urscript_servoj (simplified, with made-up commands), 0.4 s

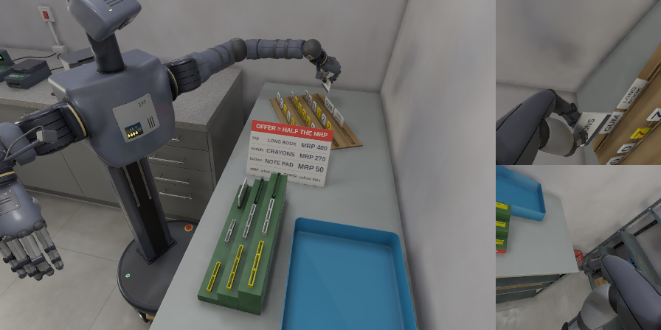R joints 111 94 -76 137 85 -92 52, 369 -360 1155, 0 0 -100, 98 -17 0, 96, tips 15 -12 123, 21 106 124, 4 106 125, -13 107 122, -28 104 102. L joints 106 105 -98 87 43 -74 22, 313 799 1059, -34 37 -86, -69 -72 -4, 0, tips 15 -38 124, 24 -53 125, 7 -53 125, -10 -43 56, -22 -42 51. Torso joints 712. Base. Camera 884 -344 1641, -51 55 -66, 74 67 -1
right: servoj([1.9433, 1.6344, -1.3337, 2.3963, 1.4829, -1.6122, 0.9033])
right: rq_move(0)
right: set_thumb([0.015, -0.012, 0.123])
right: set_index([0.021, 0.106, 0.124])
right: set_middle([0.004, 0.106, 0.125])
right: set_ring([-0.013, 0.107, 0.122])
right: set_little([-0.028, 0.104, 0.102])
left: servoj([1.8470, 1.8251, -1.7059, 1.5222, 0.7494, -1.2987, 0.3843])
left: rq_move(255)
left: set_thumb([0.015, -0.038, 0.124])
left: set_index([0.024, -0.053, 0.125])
left: set_middle([0.007, -0.053, 0.125])
left: set_ring([-0.010, -0.043, 0.056])
left: set_little([-0.022, -0.042, 0.051])
set_torso([0.712])
set_base([0.000, 0.000, 0.0000])

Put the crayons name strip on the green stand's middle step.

right: servoj([1.9427, 1.6343, -1.3342, 2.3957, 1.4826, -1.6109, 0.9032])
left: servoj([1.8113, 1.7522, -1.6558, 1.7626, 0.7532, -1.5046, 0.5519])
left: rq_move(254)
left: set_thumb([0.017, -0.052, 0.119])
left: set_index([0.022, -0.045, 0.123])
left: set_middle([0.006, -0.046, 0.122])
left: set_little([-0.021, -0.041, 0.052])
set_base([0.000, 0.000, 0.0004])
